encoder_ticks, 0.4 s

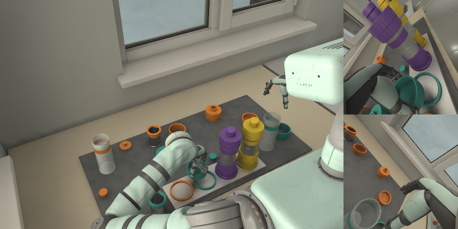R joints 105 93 -106 132 -134 60 -127, 436 -274 210, 0 0 -100, 100 8 0, 81, tips 13 -8 104, 18 87 105, 4 87 105. L joints 40 44 -45 124 74 -83 39, 389 68 83, 0 1 -100, -56 83 0, 61, tips 13 1 105, 18 -73 105, 3 -74 105. Torso joints 303. Base. Camera -180 427 886, 69 -33 -65, -45 -89 -3
3246,3101,845,3548,522,2730,608,81,13,-8,104,18,87,105,4,87,105,2505,2549,1532,3457,2893,1098,2491,61,13,1,105,18,-73,105,3,-74,105,303,0,0,2048

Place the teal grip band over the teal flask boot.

3091,3140,794,3461,532,2451,505,80,13,-8,104,18,86,105,4,87,105,2491,2518,1501,3474,2847,1089,2518,46,13,-9,105,18,-66,105,3,-70,105,303,0,0,2048
